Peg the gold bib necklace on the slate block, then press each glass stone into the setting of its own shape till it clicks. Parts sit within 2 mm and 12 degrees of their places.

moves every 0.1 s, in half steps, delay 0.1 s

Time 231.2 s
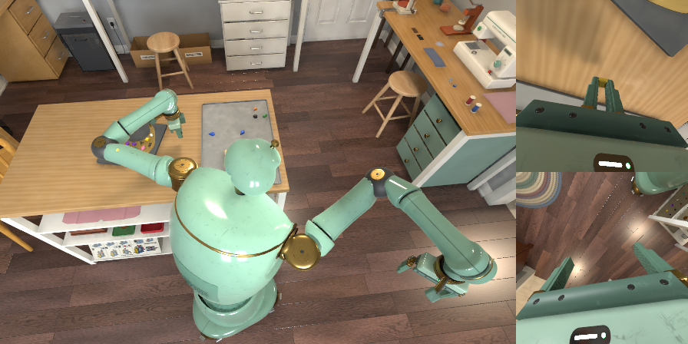C557 R613703286500600499418501557110e588669351 L400736456501600500469500595014e355690397

L402500507500458502500
L402500507500460502500
L402500505500460500500
L400500505500460500500e496498472
L400500507500460502500e497502480
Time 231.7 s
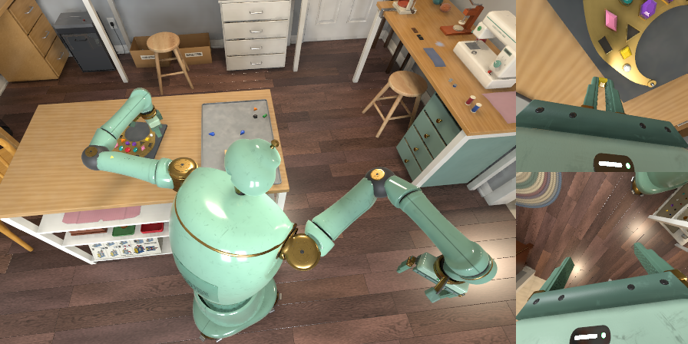C557 R613703286500600499418501557110e588669352 L374737457501600499436501577014e353689387

L402498507500460502500e498502488
L402498507500458502500e499500494
L402500507500458500500
L404500507500460500500
L408502506500460502500
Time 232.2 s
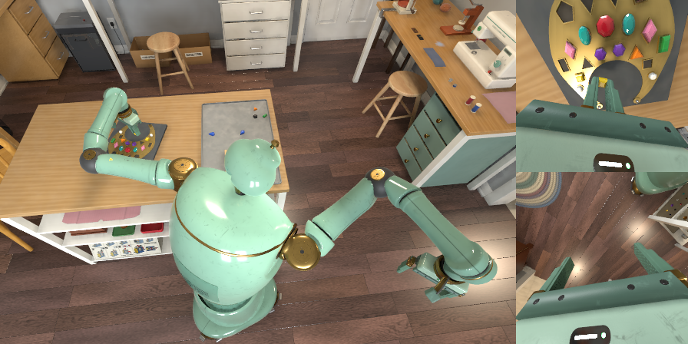C557 R613703286500600499418501557110e588669352 L348737459501600499412501548014e353688387

L422506506500460502500
L438510506500460502500e502506516
L458510504500468502500
L474508503500476502500
L488504502
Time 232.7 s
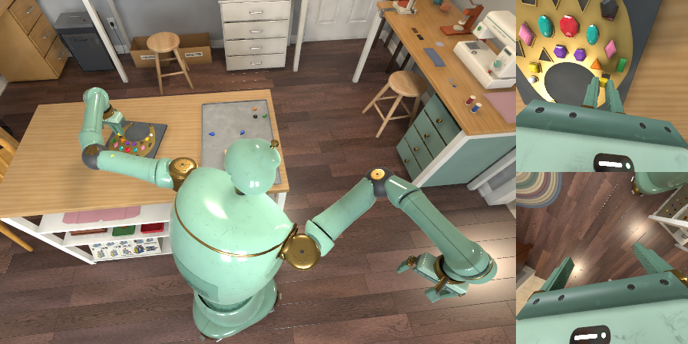C557 R613703286500600499418501557110e588669351 L332738459501600499402501519014e353689390

L498502500502496500500
L500500500
L500498500500500500500
hold
hold
